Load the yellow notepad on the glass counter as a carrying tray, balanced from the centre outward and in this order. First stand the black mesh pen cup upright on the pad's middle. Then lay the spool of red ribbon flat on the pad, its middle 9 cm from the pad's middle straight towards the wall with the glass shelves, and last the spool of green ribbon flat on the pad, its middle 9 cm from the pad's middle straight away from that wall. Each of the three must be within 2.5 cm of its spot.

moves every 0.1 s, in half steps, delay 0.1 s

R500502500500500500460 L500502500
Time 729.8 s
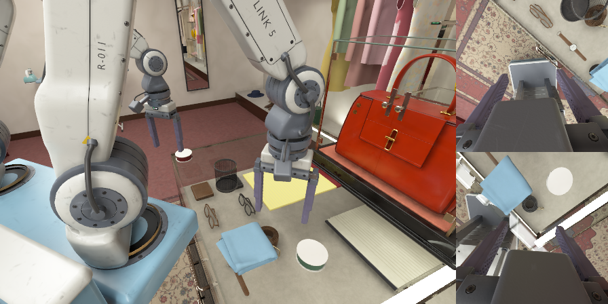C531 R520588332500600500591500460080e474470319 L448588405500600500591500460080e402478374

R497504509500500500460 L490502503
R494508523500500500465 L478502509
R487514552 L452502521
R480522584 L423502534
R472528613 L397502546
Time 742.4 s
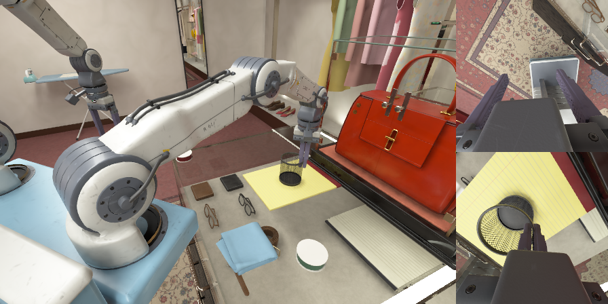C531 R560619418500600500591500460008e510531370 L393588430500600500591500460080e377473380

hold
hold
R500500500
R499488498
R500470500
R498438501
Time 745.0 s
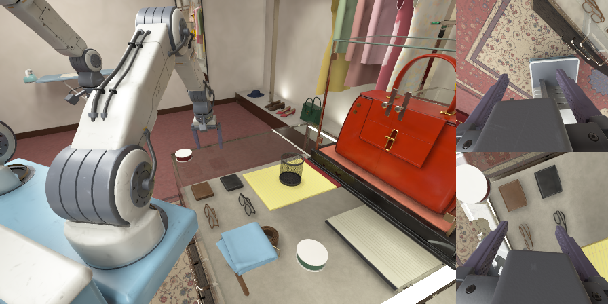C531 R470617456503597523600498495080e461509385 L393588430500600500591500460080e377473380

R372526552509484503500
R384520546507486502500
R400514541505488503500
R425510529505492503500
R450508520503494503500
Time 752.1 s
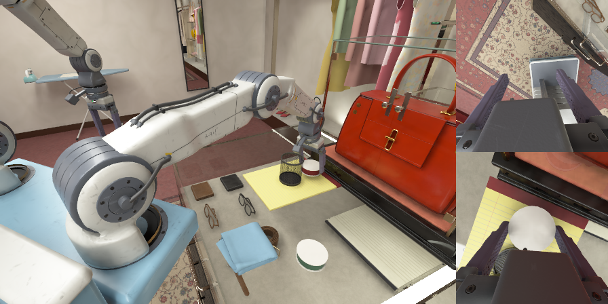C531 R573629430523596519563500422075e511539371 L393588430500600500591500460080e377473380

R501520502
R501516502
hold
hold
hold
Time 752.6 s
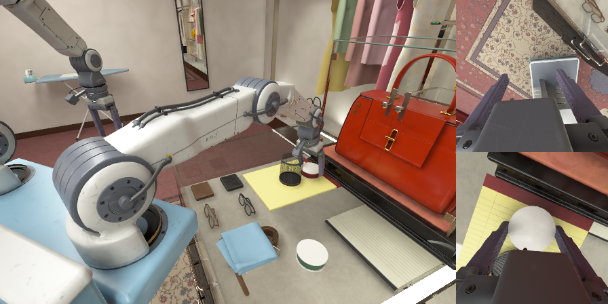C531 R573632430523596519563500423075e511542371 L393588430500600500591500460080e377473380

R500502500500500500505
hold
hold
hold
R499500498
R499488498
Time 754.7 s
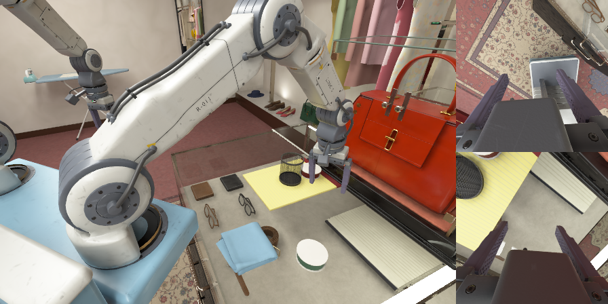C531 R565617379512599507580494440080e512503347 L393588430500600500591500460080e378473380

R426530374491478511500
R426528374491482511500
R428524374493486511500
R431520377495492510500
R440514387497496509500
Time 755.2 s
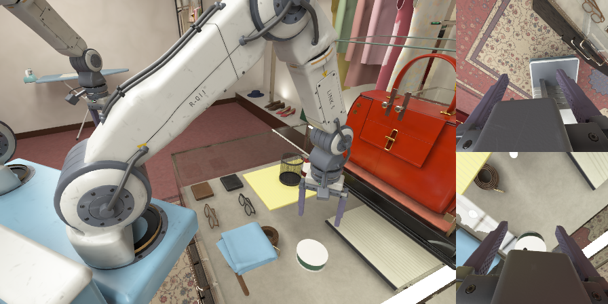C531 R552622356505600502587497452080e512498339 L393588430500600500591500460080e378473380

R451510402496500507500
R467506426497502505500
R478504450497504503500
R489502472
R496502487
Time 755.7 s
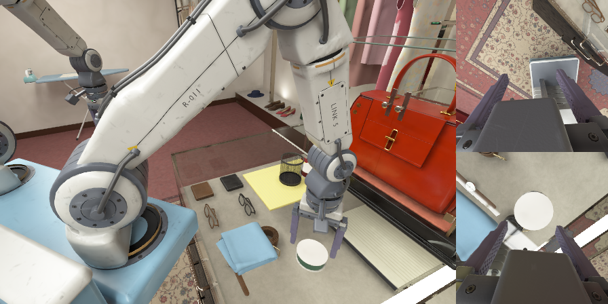C531 R542623337501600500588500452080e512494329 L393588430500600500591500460080e377473380

hold
hold
hold
R501514502
R504530505
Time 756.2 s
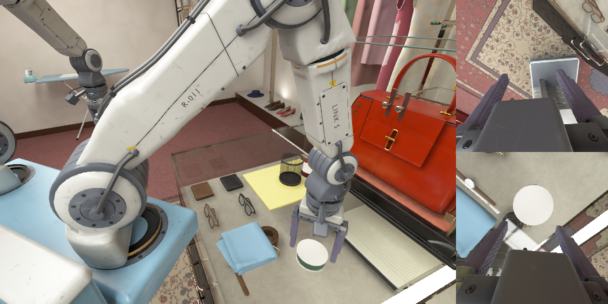C531 R542623336500600500587500451080e512494328 L393588430500600500591500460080e377473380

R507546515
R511556522
R515554527
R514548525
R513536521
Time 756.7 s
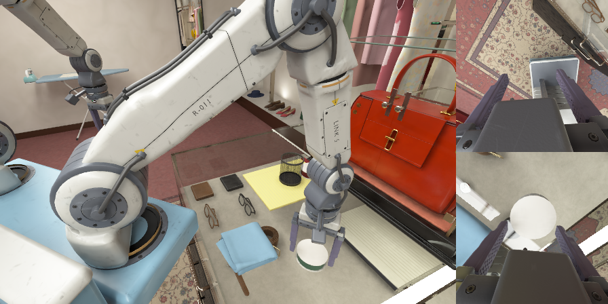C531 R544632339500600500587500451080e517501331 L393588430500600500591500460080e377473380

R509526514
hold
hold
hold
R500502500500500500497
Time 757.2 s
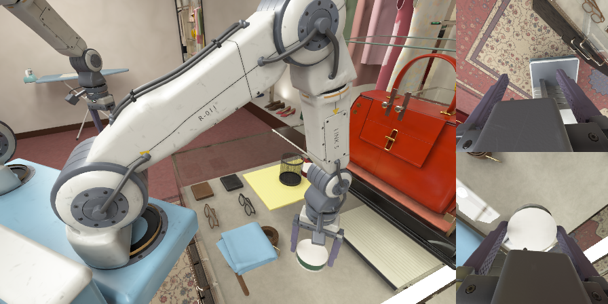C531 R545636341500600500587500452080e519505334 L393588430500600500591500460080e377473380

hold
R500502500500500500497
hold
R500502500500500500497
hold
R500502500500500500497
hold
R500502500500500500497
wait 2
R500488500
R499474504
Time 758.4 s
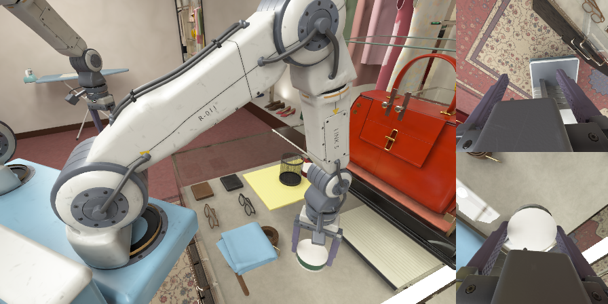C531 R545636341500600500587500452075e519505334 L393588430500600500591500460080e377473380

R494450527
R488438556
R479442590
R476458612
R472480628
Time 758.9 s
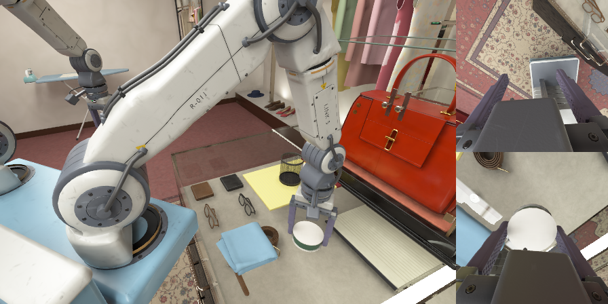C531 R542625353500600500587500452075e511498340 L393588430500600500591500460080e377473380

R472494634
R469504637
R469510637
R469512637
R471514637
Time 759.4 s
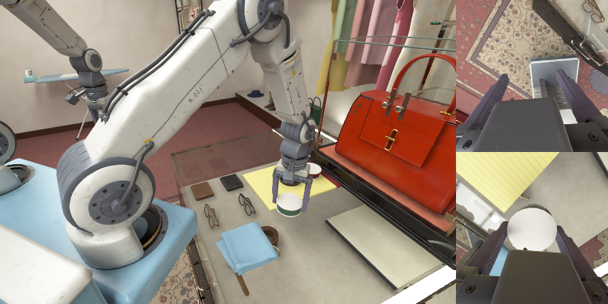C531 R537625381500600499587499451075e505502356 L393588430500600500591500460080e377473380

R470514635
R471516632
R475516616
R478516599
R484516572
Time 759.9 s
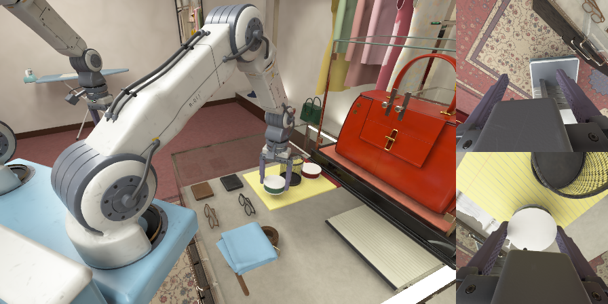C531 R531628407500600499587499451075e500511369 L393588430500600500591500460080e377473380

R490514549
R495512525
R497506511
hold
hold
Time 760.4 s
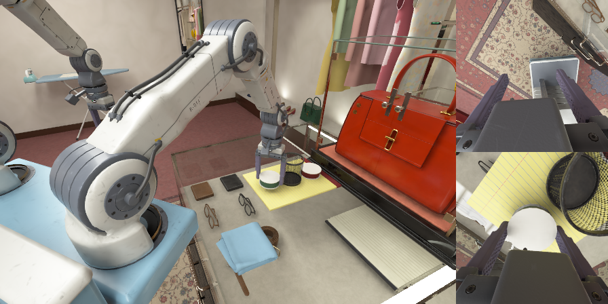C531 R530630413500600500587500452075e498515373 L393588430500600500591500460080e377473380

hold
R500510500
R500516500
R499524498
R502524499
R502520499
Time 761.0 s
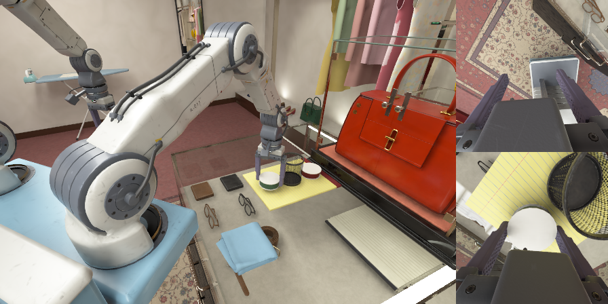C531 R530632413500600500587500452075e499516373 L393588430500600500591500460080e377473380

R500516500
hold
hold
hold
R500502500500500500505
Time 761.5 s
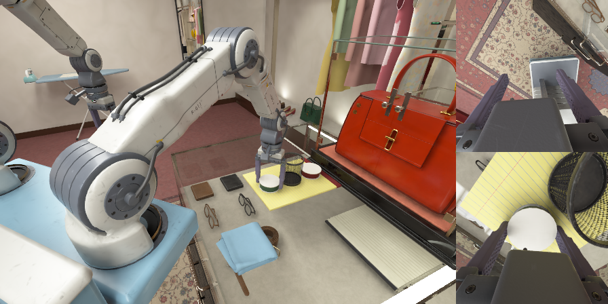C531 R530634413500600500587500451075e499518374 L393588430500600500591500460080e377473380

hold
R500500500
R500492500
R500476500
R500452500
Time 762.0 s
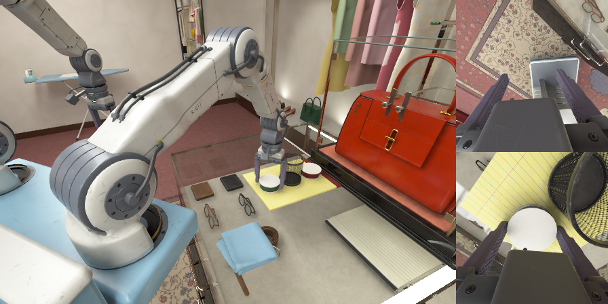C531 R530634413500600500587500451080e499517373 L393588430500600500591500460080e377473380

R501428498
R507408488
R513396475
R521398458
R529406445
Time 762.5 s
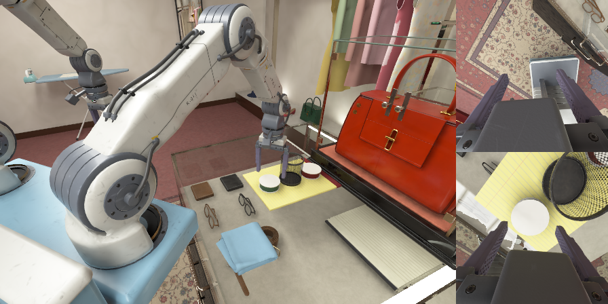C531 R531619411500600500587500452080e497507369 L393588430500600500591500460080e378473380

R529426439
R529442443
R521462458
R514476471
R507488483
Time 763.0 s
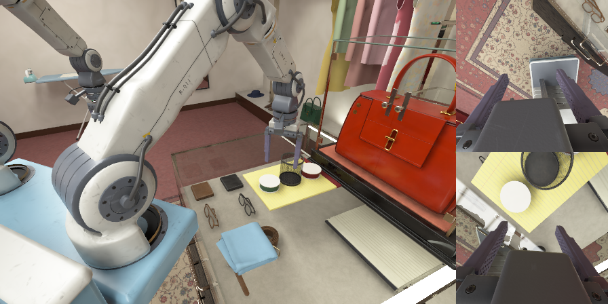C531 R537603400500600500587500452080e496495358 L393588430500600500591500460080e377473380

hold
R501500498
hold
hold
hold
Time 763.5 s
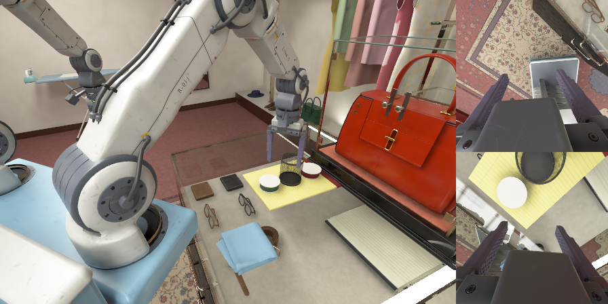C531 R537602399500600500587500451080e496495357 L393588430500600500591500460080e377473380

hold
hold
hold
hold
hold
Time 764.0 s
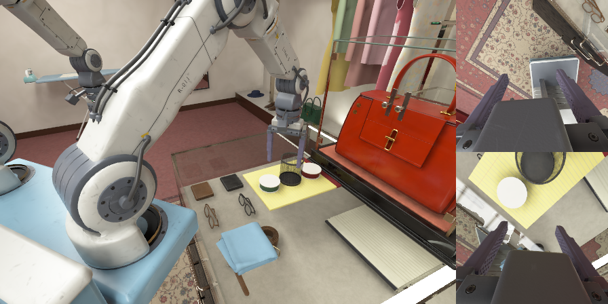C531 R537602399500600500587500451080e496495357 L393588430500600500591500460080e377473380

done
